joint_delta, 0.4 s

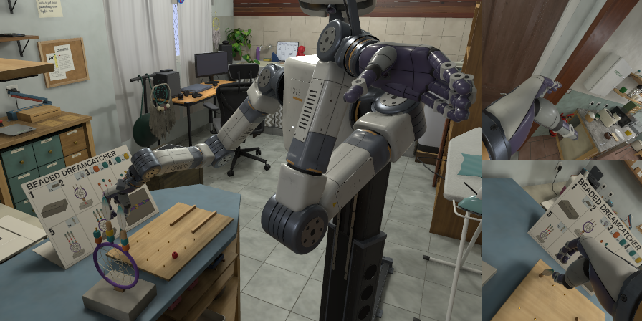R joints 22 33 -23 96 1 -89 69, 577 -365 996, 4 -3 -100, 65 -76 5, 28, tips 15 26 125, 24 69 125, 6 69 125, -10 40 66, -21 40 59. L joints 61 6 4 139 -70 -106 54, 382 452 1522, 77 56 -30, 55 -83 -13, 96, tips 15 12 123, 21 -106 124, 4 -106 125, -13 -107 122, -28 -104 102. Torso joints 890. Base. Camera 764 723 1620, -47 -79 -39, -86 51 -1

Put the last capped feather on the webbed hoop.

R497466500438445491569501t500500500i500501500r500500500l499500499 L500500500501500500500500 B500500500
